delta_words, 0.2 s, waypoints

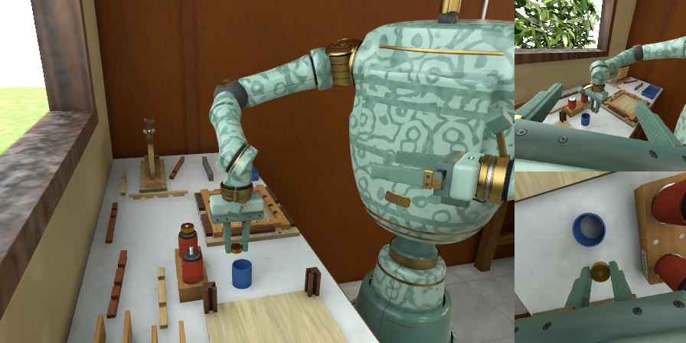R -38 469 755, 0 100 0, -97 0 -24, 27. L 217 201 571, -81 7 58, 58 9 81, 110. Base. Camera 527, 1 36 93, 100 -2 0

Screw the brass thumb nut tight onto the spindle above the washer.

R left 6 up 9 near 5 ccw 8 close 27 L right 0 B500500500
